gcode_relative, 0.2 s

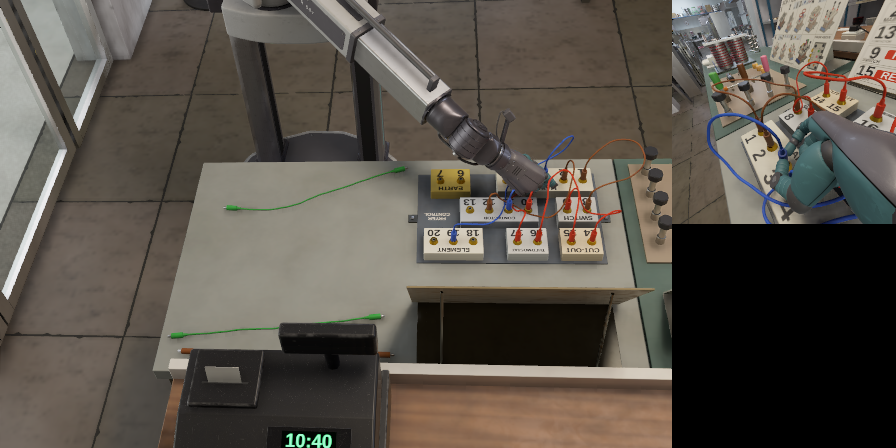R 446 667 42, -55 45 -70, 72 68 -14, 0, tips 19 38 104, 19 59 103, 7 33 70, -8 29 64, -17 31 56. Base. Camera 1809 494 1484, -63 -15 -76, -13 99 -9

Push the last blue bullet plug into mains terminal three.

G91 G1 X0.4 Y0.0 Z-2.3 A0.0 B0.0 C0.0 S0.6
